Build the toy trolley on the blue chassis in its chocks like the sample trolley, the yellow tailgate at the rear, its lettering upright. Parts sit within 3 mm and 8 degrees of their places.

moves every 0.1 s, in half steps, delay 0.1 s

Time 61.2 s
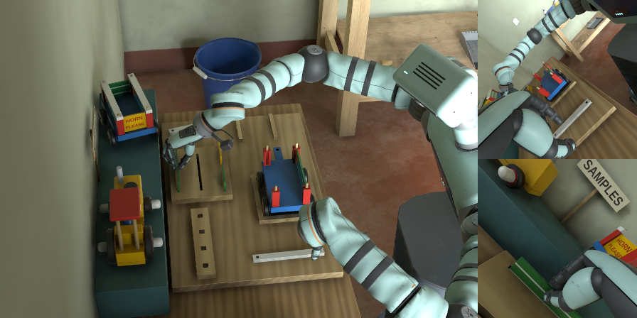C542 R460826602482598497402482489000t512530604i517542605m503544604e544792660 L535803515500600500515500401016t513480604i513441605m505463562e592784452

R502458502
R514448498
R533444492
R552442485
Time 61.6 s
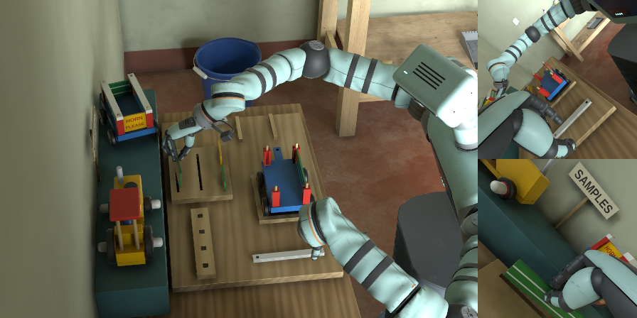C542 R460819602482598497402482488000t512530604i517541605m503544605e544787660 L535803515500600500515500401016t513480604i513441605m505463562e592784452

R570442480
R583446476
R589450473
R589456473
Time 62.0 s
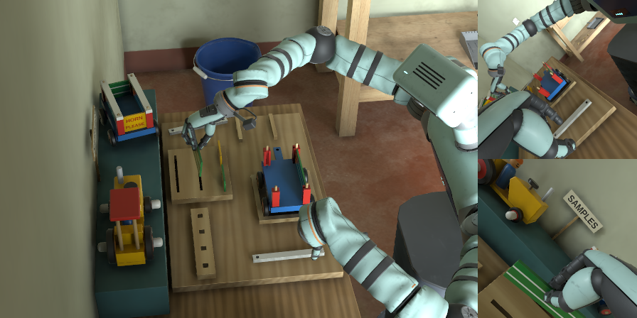C542 R475807598481598497403481488000t512530604i517541605m503544605e548779664 L535803515500600500515500401016t513480604i513441605m505463562e592784452

R591460472
R592464470
R595468472
R589476473
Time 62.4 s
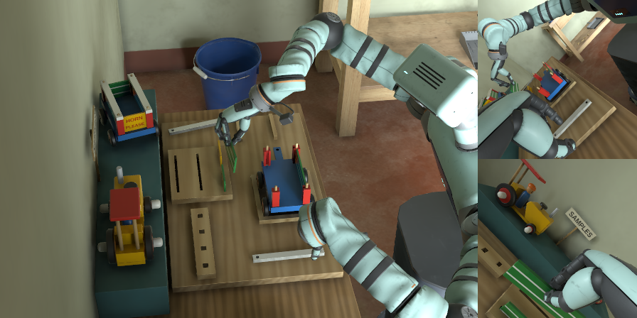C542 R494798591481598497403481489000t512530604i517542605m503544605e551771666 L535803515500600500515500401016t513480604i513441605m505463562e592784452

R579484476
R566494481
R550504485t502515495i500495498m501497498
R533510490
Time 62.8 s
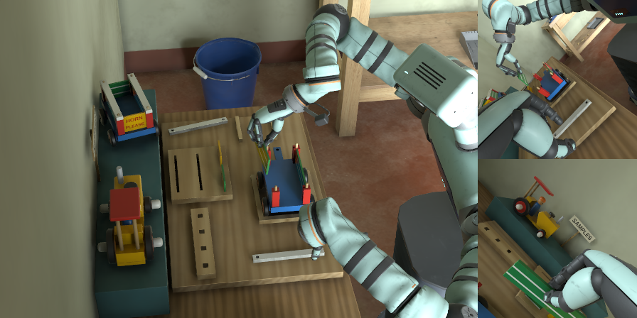C542 R512795586481598497403481488000t512530604i517542605m503544605e554765664 L535803515500600500515500401016t513480604i513441605m505463562e592784452

R517510495e489516496
R508506499498500500500e492514499
R502502502
hold
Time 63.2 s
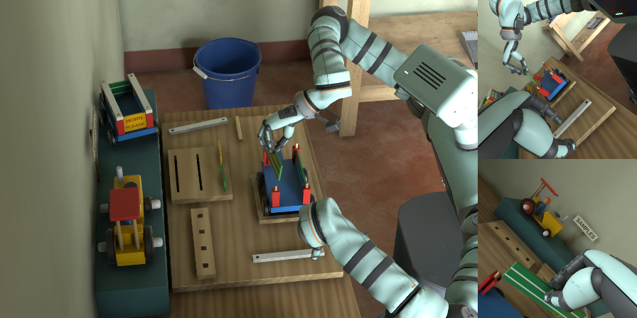C542 R516798584481598497402481489000t512531604i518541605m504545605e553766663 L535803515500600500515500401016t513480604i513441605m505463562e592783452

hold
R500498502500500498500
R500498502499504496500
R500496502501508494500
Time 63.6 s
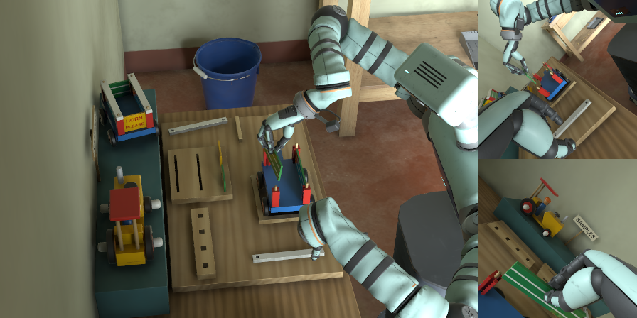C542 R516798585482598497402482489000t512531604i518541605m504545605e553766664 L535803515500600500515500401016t513480604i513441605m505463562e592783452

R500496500501510492500t504515495
R502496500499510492500
R500496500499510494500
R498496502501510494500
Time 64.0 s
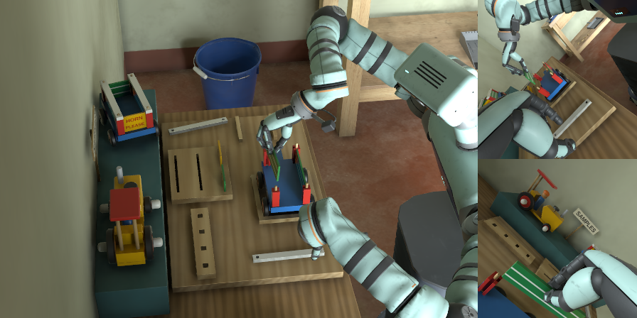C542 R516798584487599498401487496000t512531605i518542605m504545605e552764661 L535803515500600500515500401016t513480604i513441605m505463562e592783452

R498496502501510492500
R500498502499510492500
hold
R502496502
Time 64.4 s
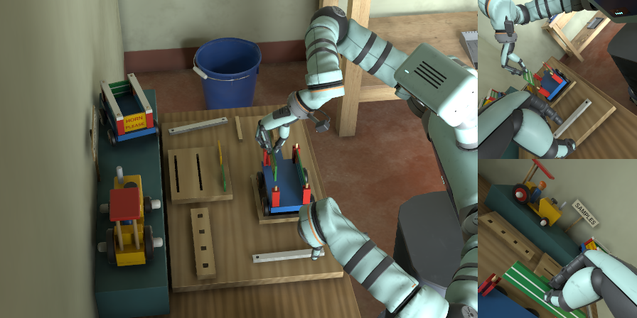C542 R515798584493600498400493503000t512531605i518542605m504545605e552763659 L535803515500600500515500401016t513480604i513441605m505463562e592783452

hold
hold
R502504502500498500500
R502512502502496500500t504515494i500496498
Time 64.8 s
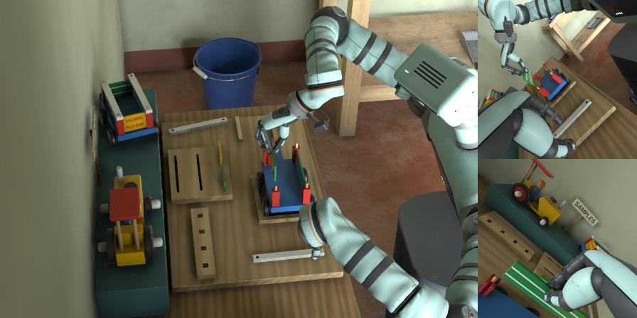C542 R515798584493600498400493504000t512531605i518542605m504545605e552763659 L535803515500600500515500401016t513480604i513441605m505463562e592783452

R502518502
R502520502
R502520502
R502518502
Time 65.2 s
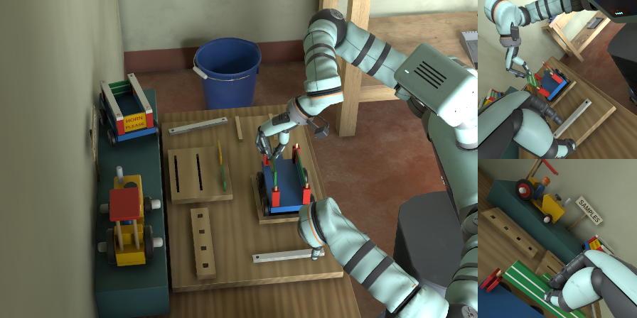C542 R515803584493600499400493502000t513531604i518542605m504545605e551765659 L535803515500600500515500401016t513480604i513441605m505463562e592783452

hold
hold
hold
R503506504m500495497
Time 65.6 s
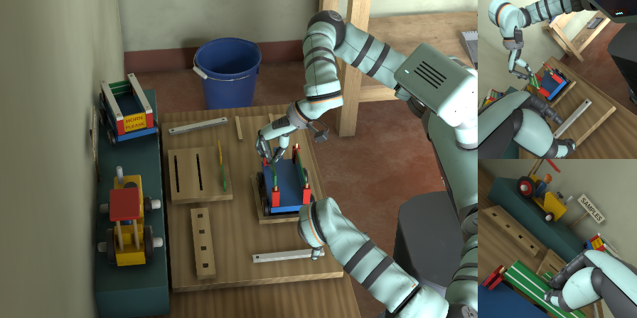C542 R515805584493600499400493502000t513531604i519542605m504545605e551766659 L535803515500600500515500401016t513480604i513441605m505463562e592783452

R501514504
R500522502
R502526502
R502526502
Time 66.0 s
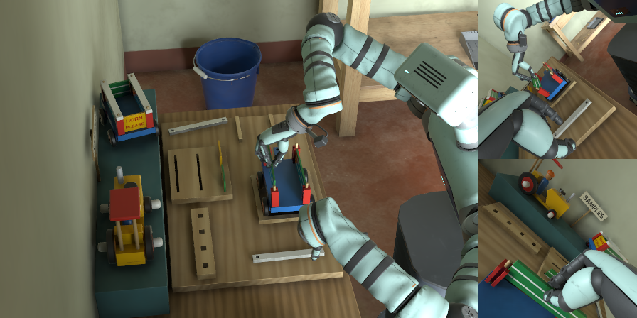C542 R515809584493600499400493502000t513531604i519542605m504544604e550768659 L535803515500600500515500401016t513480604i513441605m505463562e592783452

R502524502t502512496i499497499m500497499
R502516502500498502500t501504499i500499500m500499500
R502510502t500499500i500501500m500501500
R502504502t500499500i500501500
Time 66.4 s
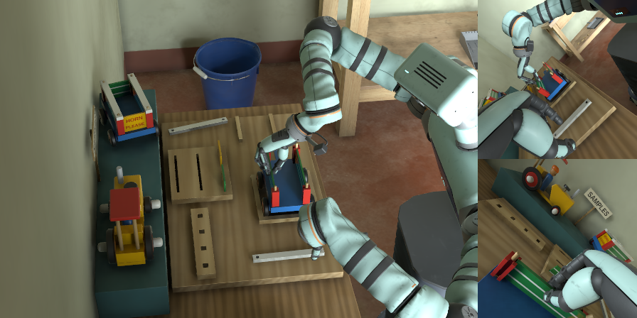C542 R515814584493600499400493501001t513531604i518543606m504545605e549771660 L535803515500600500515500401016t513480604i513441605m505463562e592783452

Rt500498500i500502501m500502500
Rt501498500i500503501m500503500
Rt501495500i500508501m500506500
Ri500512501
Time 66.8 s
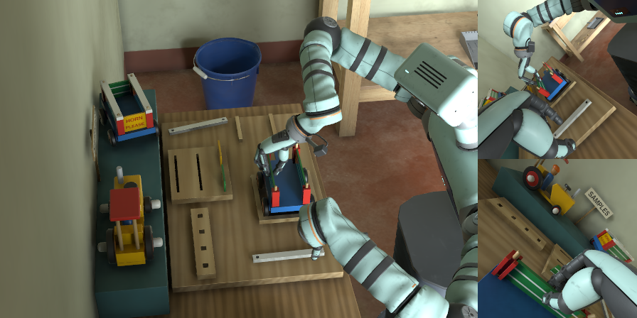C542 R515815584493600499400493501006t513527605i518545606m504547605e549771660 L535803515500600500515500401016t513480604i513441605m505463562e592783452

Rt500498500i499507499m500504501
Rt500501500i500506499
Ri500503498
R502490502i500502499
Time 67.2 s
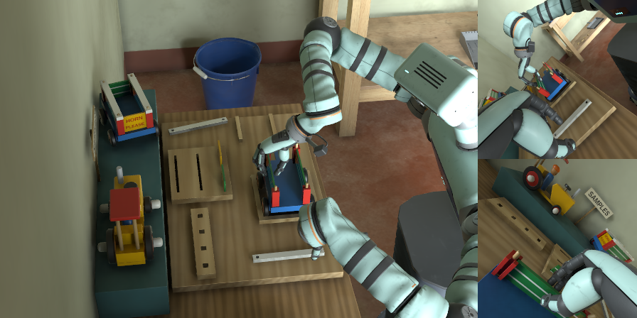C542 R515815584493600499400493501015t513525605i518552606m504552605e549771660 L535803515500600500515500401016t513480604i513441605m505463562e592783452

R502480502
R498468502
R495458505
R478462512500496498500
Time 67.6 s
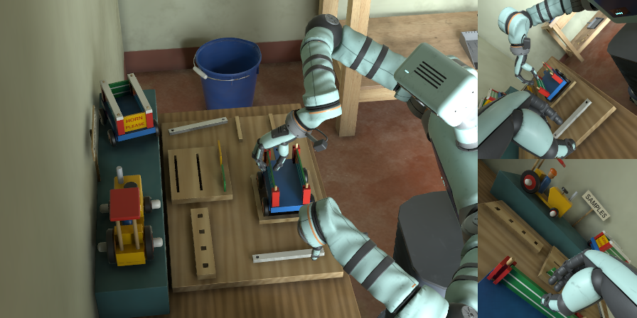C542 R515810585493600499400493501015t513525605i518553605m504552605e549769660 L535803515500600500515500401016t513480604i513441605m505463562e592783452

R455476520499492496500e498516511
R434498530499490494500
R421520534501488494500
R425534533501488496500
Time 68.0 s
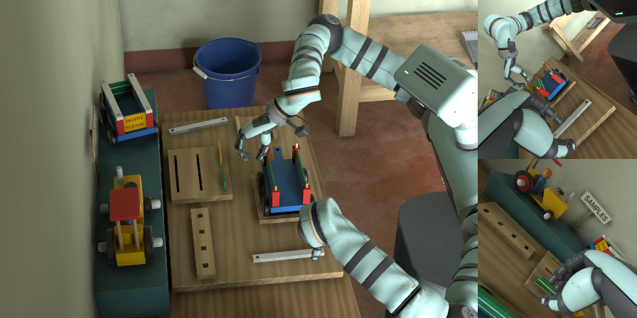C542 R503808589497600499400497495015t513525605i518553605m504552605e550771662 L535803515500600500515500401016t513480604i513441605m505463562e592784452

R434544530502490498500
R451550523500492498500
R468552516
R485546509500498500500
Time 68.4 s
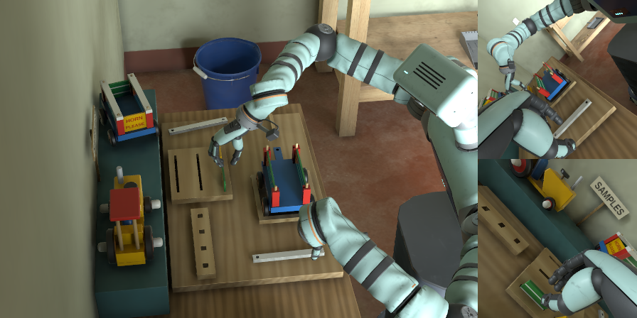C542 R490818595500600500401500488015t513525605i518553605m504552605e548779664 L535803515500600500515500401016t513480604i513441605m505463562e592784452

R496538503
R502526500
R502516502
R502506502
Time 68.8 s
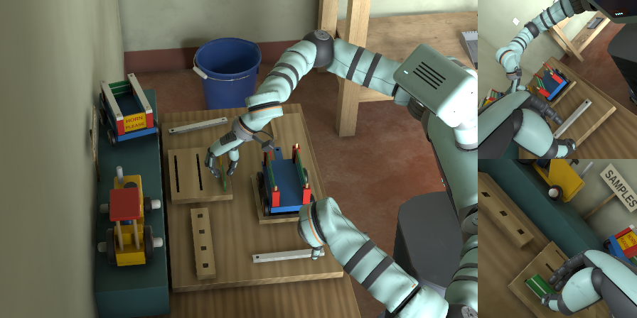C542 R488826595500600500401500487015t513525605i518553605m504552605e547784665 L535803515500600500515500401016t513480604i513441605m505463562e592784452

hold
hold
R502498502t500505500i500496500m499496500
Rt500506500i500495500m499495500
Ri500495500m500495500
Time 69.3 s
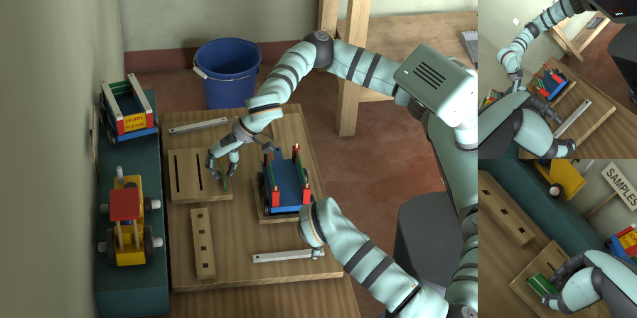C542 R488827595500600500401500487011t513528605i518551606m503551606e547785665 L535803515500600500515500401016t513480604i513441605m505463562e592784452

Rt500506500i500494500m500494500
Rt499505500i500494500m500494500
Rt499502500i500494500m500497500
Rt500506497i500497498m500498498
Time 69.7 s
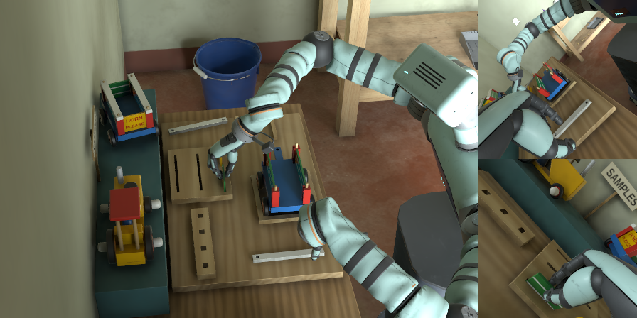C542 R488827595500600500401500487002t513531605i518546606m503545606e547785665 L535803515500600500515500401016t513480604i513441605m505463562e592784452

Rt501511495i499495497m501497497
Rt502516493i499493496m501496497
Rt502514495
R502494502
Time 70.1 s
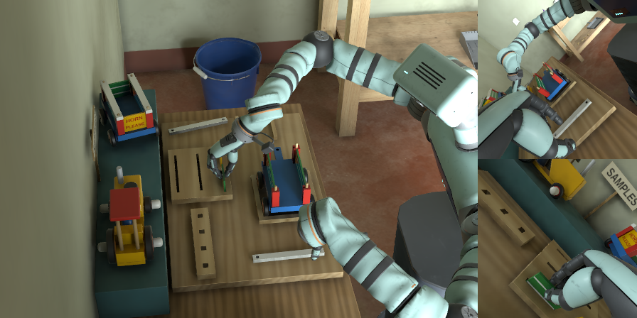C542 R488827595500600500401500487000t513533604i517545605m504546605e547785665 L535803515500600500515500401016t513480604i513441605m505463562e592784452

R502486502
R502476502
R504460501
R508446501500508500500
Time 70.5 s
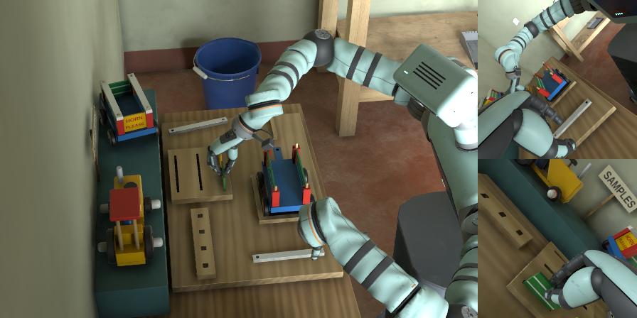C542 R488824595500600500401500487000t513533604i518545605m504546605e547783665 L535803515500600500515500401016t513480604i513441605m505463562e592784452

R521436505500524500500
R534432508500540500500
R542436509500552500500
R546444510502556500500
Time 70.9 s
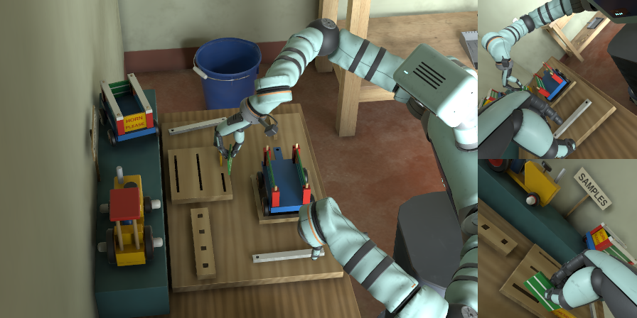C542 R493810596500600499400500510000t513533604i518546605m504546605e549774663 L535803515500600500515500401016t513480604i513441605m505463562e592784452

R546450510502558500500e508452466
R544454511502560500500e510454464
R544460511502558500500
R547464512502558500500e520446462
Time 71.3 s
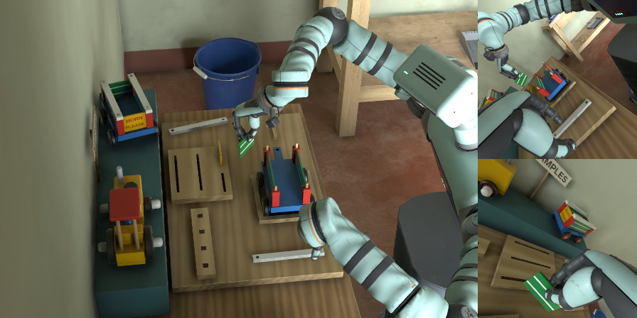C542 R503800599500600500414500552000t513533604i518546605m504546605e552763657 L535803515500600500515500401016t513480604i513441605m505463562e592784452

R549466512502560500500e527440459
R549470512500560500500e525448459
R546476510500558500500e524458461 L502498502
R542484511502556500500e521466466
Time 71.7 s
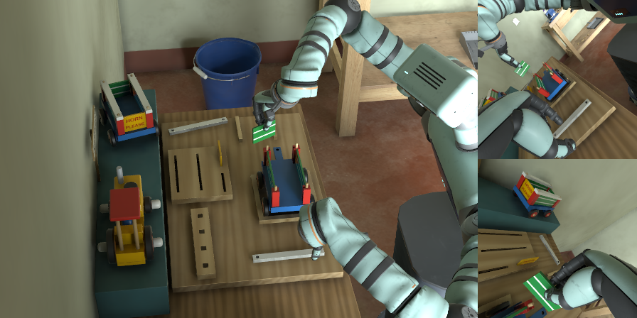C542 R513793601499600500446500584000t513533604i518546605m504546605e558750650 L535803515500600500515500401016t513480604i513441605m505463562e592784452

R539494512502552500500
R536502510500544500500
R528516509500532500500e500498486
R519524507502522498500
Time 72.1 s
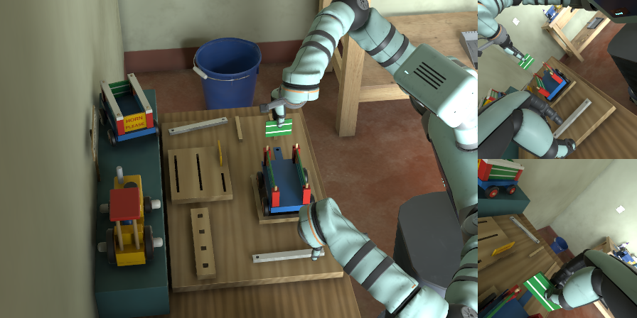C542 R521793603499600501479499598000t513533604i518546605m504546605e561745645 L535803515500600500515500401016t513480604i513441605m505463562e592784452

R511522504500512498500
R505514503500504500500
R503506504
hold
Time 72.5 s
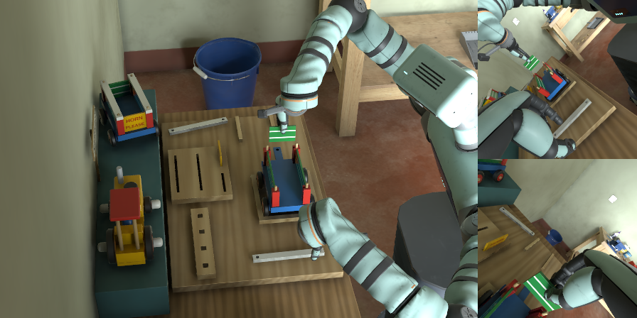C542 R523798603500600502487498599000t513533604i518546605m504546605e560746644 L535803515500600500515500401016t513480604i513441605m505463562e592784452

hold
R502504502502496500500
R502512500506494499500
R502518500
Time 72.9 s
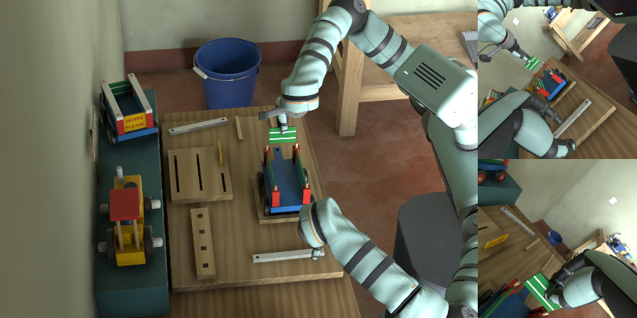C542 R523799603500600503486497599000t513533604i518546605m504546605e560746644 L535803515500600500515500401016t513480604i513441605m505463562e592784452

R502522502
R501520504
R501516504
R502508502
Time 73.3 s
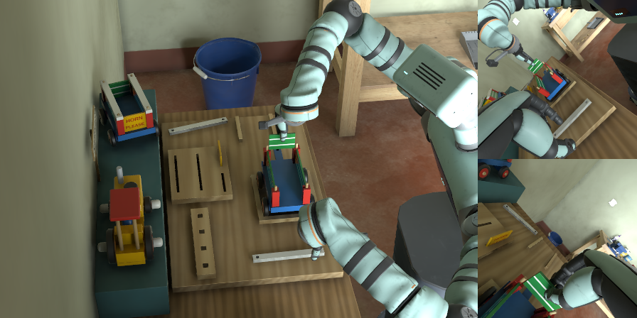C542 R523804603500600504485496599000t513533604i518546605m504546605e558749644 L535803515500600500515500401016t513480604i513441605m505463562e592784452

R504500501500498500500
hold
hold
R500504502
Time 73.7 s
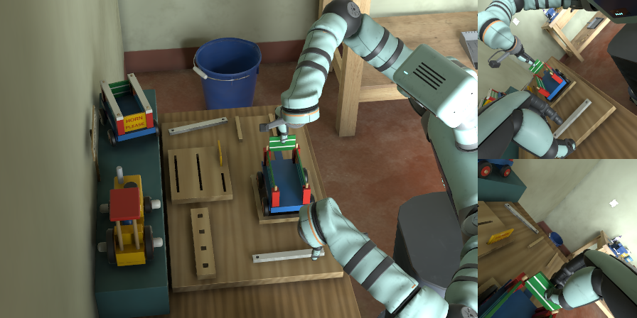C542 R523805603500600505484496599000t513533604i518546605m504546605e557749644 L535803515500600500515500401016t513480604i513441605m505463562e592784452

R500514502
R502522502
R502528502
R503528504
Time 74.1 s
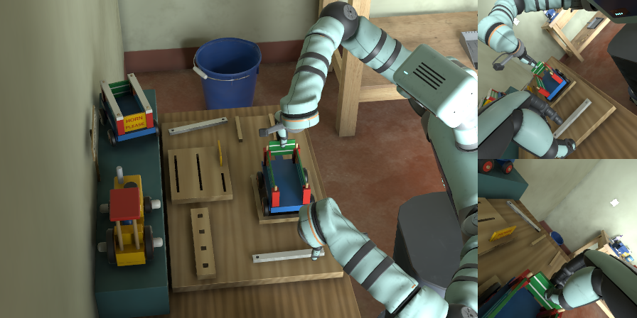C542 R523809603500600505484496599000t513533604i518546605m504546605e556751644 L535803515500600500515500401016t513480604i513441605m505463562e592784452

R503524504t501509497i500493497m500496498
R502516502t500503499i500498499m500499499
R502508502t500499500i500501500m500501500
R502502502t500499500i499501500m500501500
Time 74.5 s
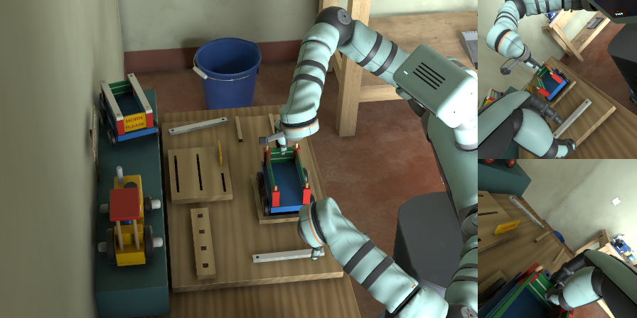C542 R523814603500600505484496599001t513532604i518546605m504546605e553755645 L535803515500600500515500401016t513480604i513441605m505463562e592784452

Rt500498500i500502500m500502500
Rt500498500i500502500m500503500
R503498504500502500500t500495500i500506500m500506500
Ri500505500
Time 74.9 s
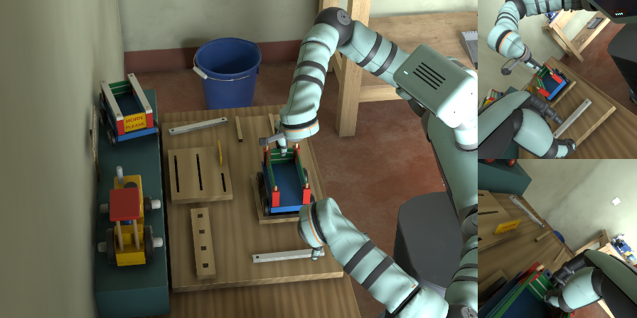C542 R523815603500600505484496599006t513530604i518548605m504549605e553755645 L535803515500600500515500401016t513480604i513441605m505463562e592784452

hold
hold
hold
R500496502
R500486502
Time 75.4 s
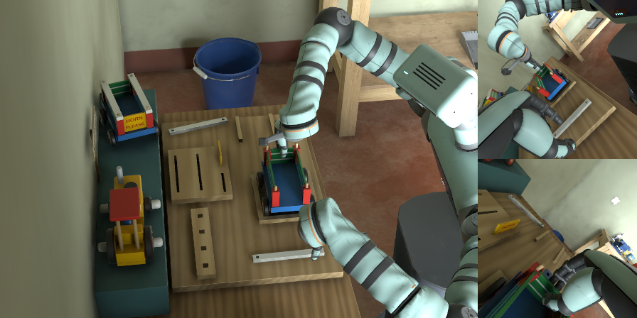C542 R523815603500600505485495599014t513526604i518553605m504553605e553755645 L535803515500600500515500401016t513480604i513441605m505463562e592784452

R502476502500498500500
R497464505500492500500
R489456508498484500500
R476464512498468500500
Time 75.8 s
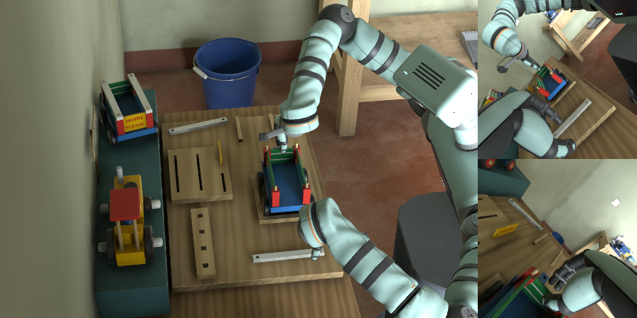C542 R522810603500600505482495598014t513526604i518553605m504553605e555752645 L535803515500600500515500401016t513480604i513441605m505463562e592784452

R461476519500452500500
R455488522498446500500
R453494522498442500500
R453500522498442500500
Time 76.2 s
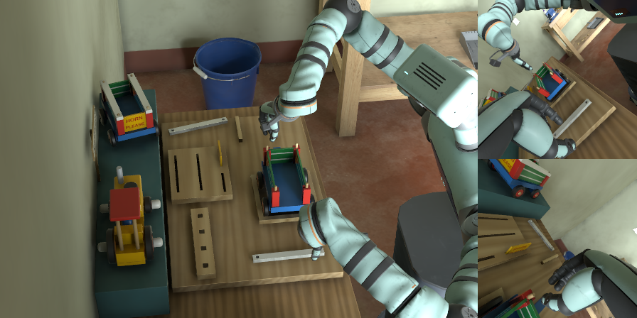C542 R514805606500600503452497587014t513526604i518553605m504553605e558750651 L535803515500600500515500401016t513480604i513441605m505463562e592784452

R453504520498442500500
R453510520498440498500
R453514522498442498500
R453518522498442500500
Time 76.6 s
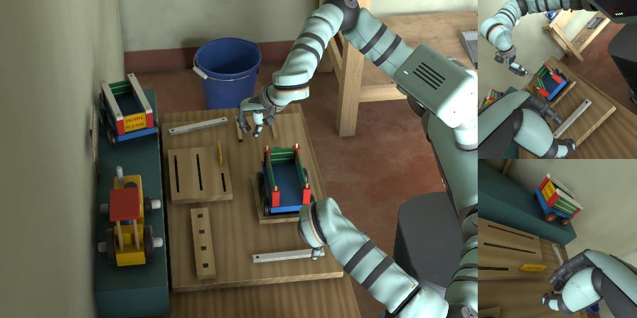C542 R503807611500600502418498557014t513526604i518553605m504553605e558756663 L535803515500600500515500401016t513480604i513441605m505463562e592784452

R453522522496442501500
R455528522496444501500
R459536519498448500500
R464544516498456500500
